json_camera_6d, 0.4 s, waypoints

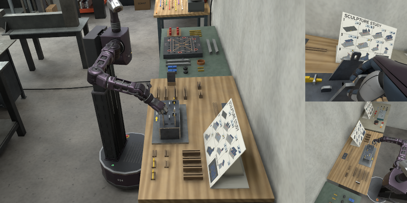R 60 57 1788, 28 59 76, 82 26 -50, 16, tips 12 25 104, 20 53 106, 5 54 106, -8 34 54, -17 32 48. Base. Camera 1246, -7 -83 -56
{"arm": {"position": [0.060, 0.057, 1.788], "rotation": [0.492, -0.766, 0.414, 0.824, 0.257, -0.504], "gripper": 0.016, "thumb": [0.012, 0.025, 0.104], "index": [0.020, 0.053, 0.106], "middle": [0.005, 0.054, 0.106], "ring": [-0.008, 0.034, 0.054], "little": [-0.017, 0.032, 0.048]}, "base": [0.000, 0.000, 0.000]}

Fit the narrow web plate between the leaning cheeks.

{"arm": {"position": [0.059, 0.058, 1.788], "rotation": [0.238, -0.821, 0.519, 0.950, 0.085, -0.302], "gripper": 0.015, "thumb": [0.012, 0.025, 0.105], "index": [0.020, 0.053, 0.106], "middle": [0.006, 0.053, 0.105], "ring": [-0.008, 0.034, 0.055], "little": [-0.018, 0.032, 0.049]}, "base": [0.000, 0.000, 0.000]}
